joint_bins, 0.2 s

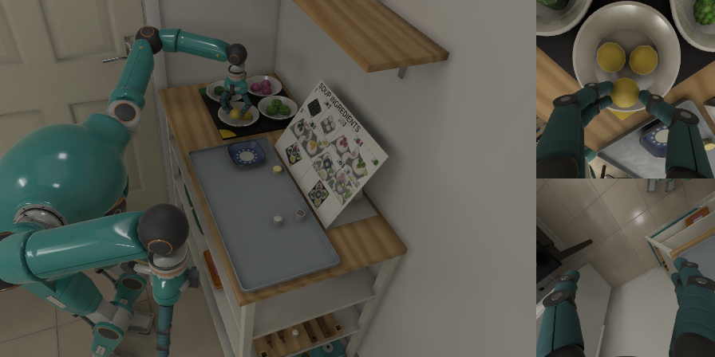R joints 7 141 37 64 -49 110 100, 469 -407 312, 0 0 -100, 0 100 0, 126, tips 0 -75 146, 12 74 147, -12 74 147. L joints 95 124 -71 101 -70 85 -11, 382 557 73, 0 2 -100, 97 -23 0, 34, tips 0 26 145, 12 -24 146, -12 -26 146. Torso joints 353. Base. Camera 642 -784 1039, -6 72 -69, 99 15 7

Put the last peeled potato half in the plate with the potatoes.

128 128 128 128 128 128 128 255 128 128 128 128 128 128 128 128 128 123 127 122 130 127 117 127 40 128 128 128 128 128 128 128 128 128 128 128 128 128
